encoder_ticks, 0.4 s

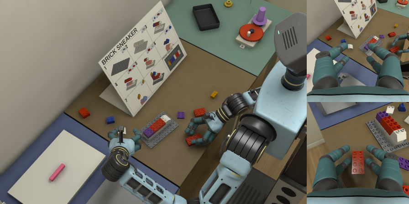R joints -3 19 -61 122 0 -48 98, 301 122 41, 43 70 -57, 85 -53 0, 36, tips 19 -25 131, 19 27 131, -19 27 131, -19 -26 131. L joints 0 44 26 106 -85 91 -143, 457 337 209, 41 -71 -57, -86 -50 1, 44, tips 19 30 131, 19 -30 131, -19 -31 131, -19 30 131. Torso joints 722. Base. Camera -39 832 1446, 34 -45 -83, -82 -58 -2
2012,2269,1356,3438,2053,1497,3157,36,19,-25,131,19,27,131,-19,27,131,-19,-26,131,2051,2551,2346,3252,1081,3079,420,44,19,30,131,19,-30,131,-19,-31,131,-19,30,131,722,0,0,2048

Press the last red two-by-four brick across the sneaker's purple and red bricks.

2007,2270,1356,3420,2051,1517,3156,21,19,-17,131,19,19,131,-19,19,131,-19,-20,131,2051,2551,2346,3251,1081,3079,420,45,19,30,131,19,-31,131,-19,-30,131,-19,30,131,722,0,0,2048
